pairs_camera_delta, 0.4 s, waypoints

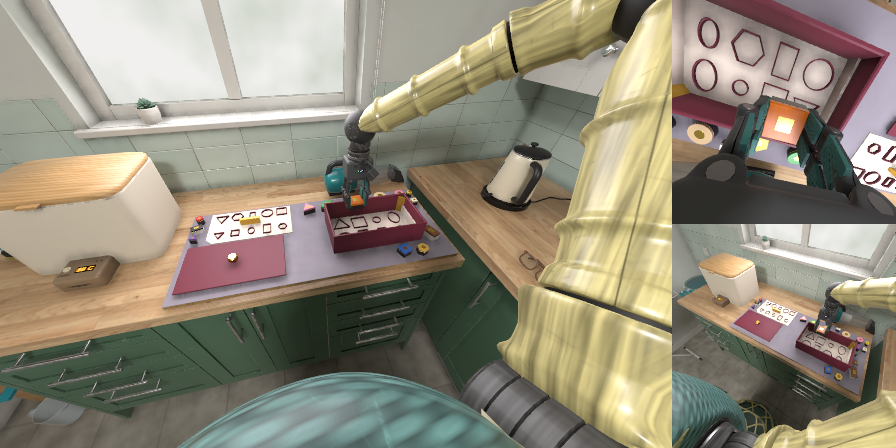R 64 -84 757, 0 75 67, -97 17 -19, 45. Base. Head -20 42. Camera 581, 0 -74 -67

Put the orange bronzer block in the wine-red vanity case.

position x=+19 y=-7 z=+6 rotation rx=+0.0 ry=+1.5 rz=+1.4 grip=-10 | base forward=+0 left=+0 turn_left=+0.0
